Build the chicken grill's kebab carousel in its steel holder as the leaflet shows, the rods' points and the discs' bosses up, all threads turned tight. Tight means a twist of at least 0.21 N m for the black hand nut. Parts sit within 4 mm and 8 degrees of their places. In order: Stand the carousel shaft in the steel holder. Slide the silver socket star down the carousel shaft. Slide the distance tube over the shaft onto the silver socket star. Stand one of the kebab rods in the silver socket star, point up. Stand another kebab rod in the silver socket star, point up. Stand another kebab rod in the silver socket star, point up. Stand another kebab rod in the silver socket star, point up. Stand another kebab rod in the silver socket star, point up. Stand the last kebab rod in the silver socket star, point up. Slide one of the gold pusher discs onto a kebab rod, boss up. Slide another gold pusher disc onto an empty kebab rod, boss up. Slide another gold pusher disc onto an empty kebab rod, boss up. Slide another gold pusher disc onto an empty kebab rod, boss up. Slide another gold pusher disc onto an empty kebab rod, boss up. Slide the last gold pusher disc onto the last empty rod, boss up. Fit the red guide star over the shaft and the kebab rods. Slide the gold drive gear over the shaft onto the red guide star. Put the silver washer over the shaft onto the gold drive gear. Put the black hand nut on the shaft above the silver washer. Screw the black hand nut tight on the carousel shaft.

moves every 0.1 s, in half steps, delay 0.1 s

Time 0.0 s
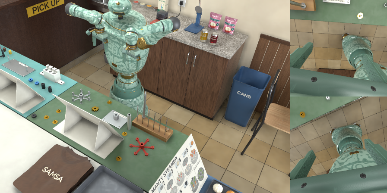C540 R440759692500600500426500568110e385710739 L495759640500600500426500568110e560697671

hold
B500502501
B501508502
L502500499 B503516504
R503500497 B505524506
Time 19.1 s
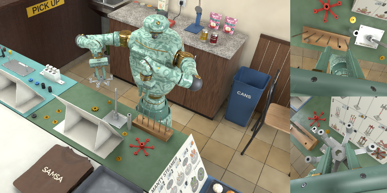C540 R453765608523571433405500468028e406754705 L516770574495600492417500555034e587739573

R584478437500486500500
R585492441498486501500
R581504449498486499500
R552504470
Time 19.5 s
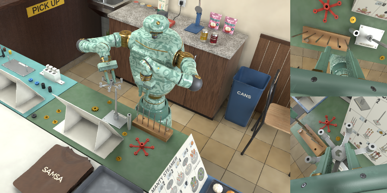C540 R468762596529571436409500459028e412751684 L516770574495600492417500555034e587739573

R518502490
R501498502
R499498504500500500500
hold
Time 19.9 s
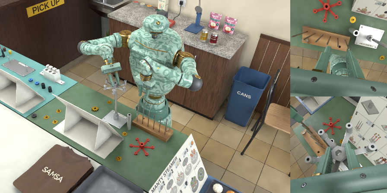C540 R475763592532571437410501456028e414751678 L516770574495600492417500555034e587739573

R501500502
R502508506499498502500
R505514511
R505516509
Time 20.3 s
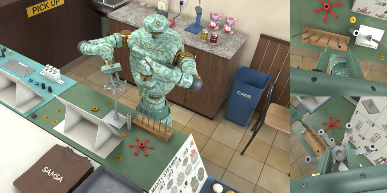C540 R475764592531571437410500455028e414752679 L516770574495600492417500555034e587739573

R503514503
R502522501
R501532502
R499536502
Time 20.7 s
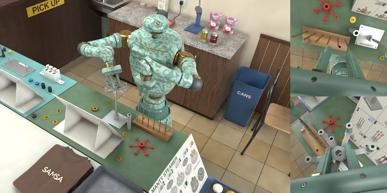C540 R476769593531571437411499455028e414754679 L516770574495600492417500555034e587739573

R501532504
R503520503
hold
R501498502
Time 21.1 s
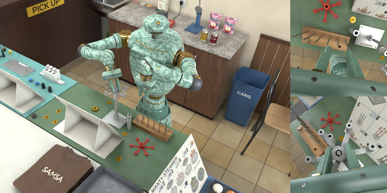C540 R476775593531571437411499455028e414759680 L516770574495600492417500555034e587739573

hold
R501504502
R501536502500498500500
R501574502
R501592504
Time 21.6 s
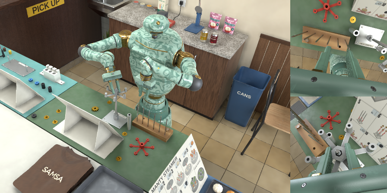C540 R476780593532571437411499454028e414761681 L516770574495600492417500555034e587739573

R501594504
R501594504
R501594504
R501592504
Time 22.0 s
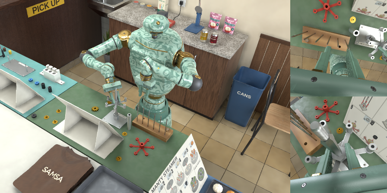C540 R476801593532571437411499454028e415774684 L516770574495600492417500555034e587739573

R501590504502500499500
R501568504
R502546506
R502520506
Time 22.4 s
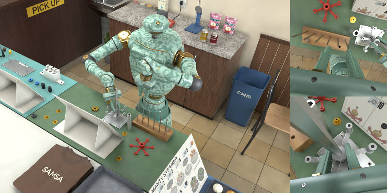C540 R475818593531571437411499455028e418784688 L516770574495600492417500555034e587739573

R504506505
hold
hold
R501498502500500500500
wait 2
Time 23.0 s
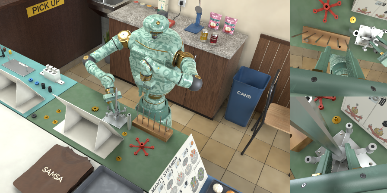C540 R475819593531571436411499455028e419786688 L516770574495600492417500555034e587739572

hold
R501498502500500500500
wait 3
R501498502500500500516 L482534501497510503504
R499496504 L463570503493520506508
R493480519502498499500 L454588505492524507500
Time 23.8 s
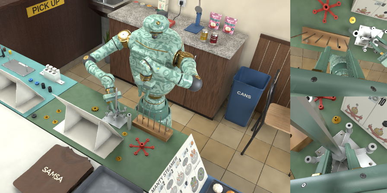C540 R475819593531571436411499455029e419786689 L515772574494599492418500557038e586741572

R484462536 L454586505490524509500e473592500
R470448553502500499500 L452586508490524509500e473598506
R456446561 L454586507490524509500
R434462559 L452586508490524509500
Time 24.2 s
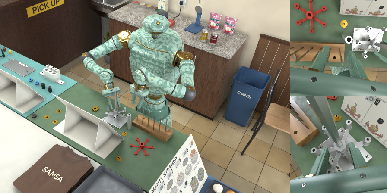C540 R472813600532571437411499455044e414781694 L505790575487598488429499571042e580759572

R419486556 L456582507490522509503
R409502552 L472552504493514506500
R407508551 L490518501
R412512554
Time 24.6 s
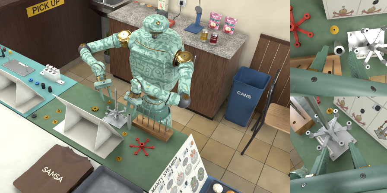C540 R459808611531571437411499455044e408774712 L496805577480597485440500580045e576775576

R420512553 L502500501
R452508535
R483502513
hold
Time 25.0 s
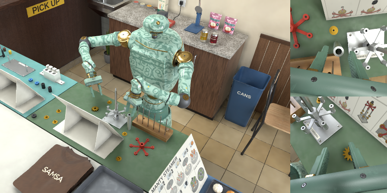C540 R440811622531571437411499455044e408769727 L496806577479597485441500580045e576775576

hold
L496524501
L496548499500500500495e496540516
L498544499
